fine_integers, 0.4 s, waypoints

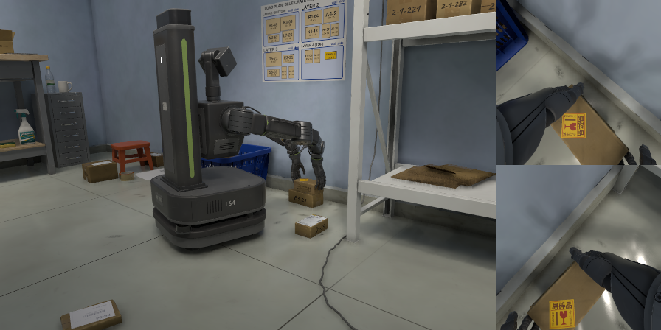R 632 16 149, -3 74 -68, 31 -64 -71, 25, tips 57 74 72, 26 108 92, 4 115 99, -17 108 94, -38 92 81. L 623 66 149, 28 -68 -68, -2 -71 71, 18, tips 52 -78 71, 27 -105 94, 5 -112 100, -17 -106 95, -38 -90 82. Base. Camera -638 -1471 673, 49 84 -22, 86 -51 -3
63180,1644,14940,-22871,-3758,-1253,2500,5737,7396,7225,2645,10831,9219,431,11480,9853,-1746,10806,9367,-3825,9184,8070,62250,6640,14946,23375,1173,3367,1809,5226,-7756,7118,2651,-10498,9442,472,-11153,10033,-1707,-10574,9536,-3801,-9030,8209,0,0,0

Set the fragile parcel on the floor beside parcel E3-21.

63045,2077,18949,-22742,-3719,-1246,1893,5767,7380,7223,2547,10008,9724,538,11098,10109,-1646,10306,9667,-3612,8578,8453,62285,6201,19002,23234,1173,3384,2199,5741,-7346,7224,2640,-10443,9508,481,-11215,9954,-1734,-10529,9619,-3701,-8830,8309,-1,4,-1
